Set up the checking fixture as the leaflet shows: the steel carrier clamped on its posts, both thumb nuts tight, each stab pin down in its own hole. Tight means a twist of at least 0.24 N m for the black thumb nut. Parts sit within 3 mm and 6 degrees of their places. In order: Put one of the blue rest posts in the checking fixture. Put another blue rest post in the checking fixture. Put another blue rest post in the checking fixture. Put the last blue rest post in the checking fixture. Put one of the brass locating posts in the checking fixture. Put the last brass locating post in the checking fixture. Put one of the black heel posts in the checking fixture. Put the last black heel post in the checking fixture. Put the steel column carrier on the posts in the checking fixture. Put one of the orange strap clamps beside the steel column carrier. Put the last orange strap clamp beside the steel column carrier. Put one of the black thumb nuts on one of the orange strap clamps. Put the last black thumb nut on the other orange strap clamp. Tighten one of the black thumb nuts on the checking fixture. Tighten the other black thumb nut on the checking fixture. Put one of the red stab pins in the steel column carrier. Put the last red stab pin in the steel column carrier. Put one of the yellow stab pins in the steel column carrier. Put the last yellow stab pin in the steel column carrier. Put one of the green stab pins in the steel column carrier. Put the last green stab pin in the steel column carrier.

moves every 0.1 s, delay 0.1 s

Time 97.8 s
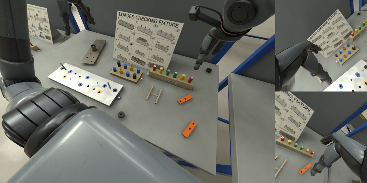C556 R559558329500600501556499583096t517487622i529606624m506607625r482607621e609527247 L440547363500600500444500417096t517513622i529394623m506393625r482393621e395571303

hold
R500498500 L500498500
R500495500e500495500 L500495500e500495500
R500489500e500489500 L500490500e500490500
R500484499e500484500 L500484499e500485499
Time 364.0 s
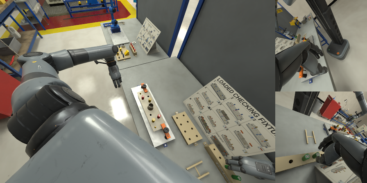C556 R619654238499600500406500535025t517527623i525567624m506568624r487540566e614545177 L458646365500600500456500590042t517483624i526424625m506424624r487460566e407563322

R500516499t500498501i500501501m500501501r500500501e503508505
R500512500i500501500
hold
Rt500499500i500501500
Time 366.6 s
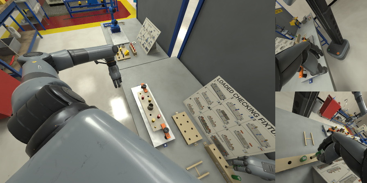C556 R619643239501600500406501535010t517533623i525560624m506559625r487541558e612537175 L458646365500600500456500590042t517483624i526424625m506424624r487460566e407563322

R468464535500501501500
R459479544500502501500
R455492550500503500500
R455498551500503500500
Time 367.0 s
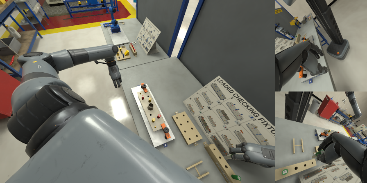C556 R607628253501600500407500537010t517533623i525560624m506559625r487542557e612533176 L458646365500600500456500590042t517483624i526424625m506424624r487460566e407563322

R455500552501503501500e515531527
R454500551
R453500551501502500500
R453500551501503500500
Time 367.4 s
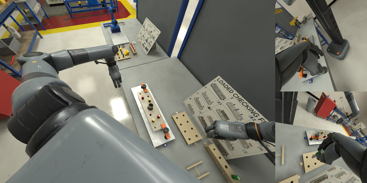C556 R587628275500600500408500540010t517533623i525560624m506559625r487542557e617546187 L458646365500600500456500590042t517483624i526424625m506424624r487460566e407563322

R453500552501503500500
R454500551501503500500
R454501551501503500500e496525555
R454501551
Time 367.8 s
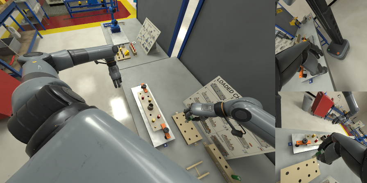C556 R567628296500600499410500544010t517533623i525560624m506559625r487542557e620561207 L458646365500600500456500590042t517483624i526424625m506424624r487460566e407563322

R454500551501502499500
R453500551501503500500
R454501551501503500500
R454501551501503500500
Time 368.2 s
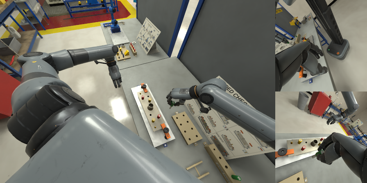C556 R548628318500600500412500547010t517533623i525560624m506559625r487542557e614570232 L458646365500600500456500590042t517483624i526424625m506424624r487460566e407563322

R455504551
R455509550501502500500e459505550
R461519543501502499500
R472531531
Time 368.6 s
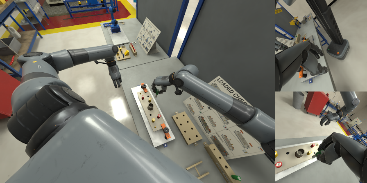C556 R528629340499600499413500550010t517533623i525560624m506559625r487542557e598573255 L458646365500600500456500590042t517483624i526424625m506424624r487460566e407563322

R484535518
R494528508
R500518502
hold
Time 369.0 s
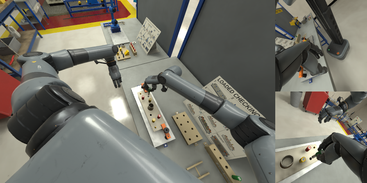C556 R520641350500600499414501551010t517533623i525560624m506559625r487542557e586578263 L458646365500600500456500590042t517483624i526424625m506424624r487460566e407563322

hold
hold
hold
R501502500
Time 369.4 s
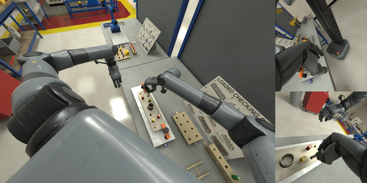C556 R520643350500600500414500551010t517533623i525560624m506559625r487542557e585579263 L458646365500600500456500590042t517483624i526424625m506424624r487460566e407563322

R501504500
R500505500
R499505500
R500505500
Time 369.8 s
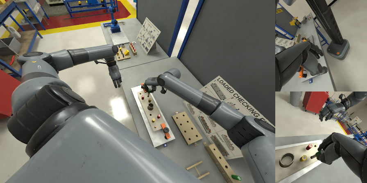C556 R520645350500600500414500551010t517533623i525560624m506559625r487542557e585579263 L458646365500600500456500590042t517483624i526424625m506424624r487460566e407563322

R500505499
R500506499
R500506500
R500505500
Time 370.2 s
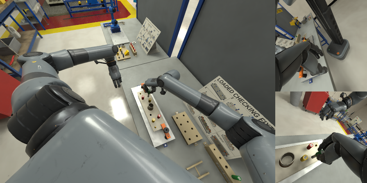C556 R520647350500600500414500551010t517533623i525560624m506559625r487542557e584580263 L458646365500600500456500590042t517483624i526424625m506424624r487460566e407563322

R500505500
R500506499
R500506499
R500505500
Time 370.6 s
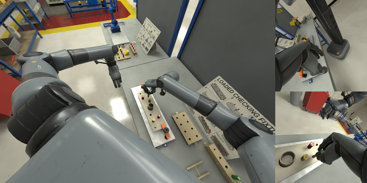C556 R520650350500600500414500551010t517533623i525560624m506559625r487542557e583581263 L458646365500600500456500590042t517483624i526424625m506424624r487460566e407563322

R500505500
R500506500
R500506500
R500505499
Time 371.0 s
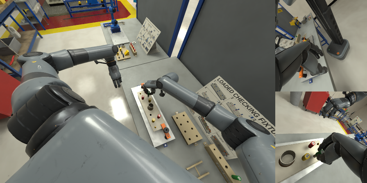C556 R520652350500600500414500551010t517533623i525560624m506559625r487542557e582582263 L458646365500600500456500590042t517483624i526424625m506424624r487460566e407563322

R500505499
R500506500
R500506500
R500505500
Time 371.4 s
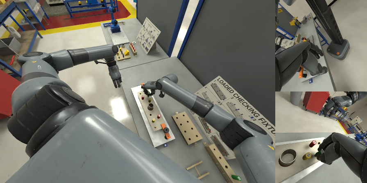C556 R520655350500600500414500551010t517533623i525560624m506559625r487542557e581584263 L458646365500600500456500590042t517483624i526424625m506424624r487460566e407563322

R500505500
R500505500
R500505499
R500505499
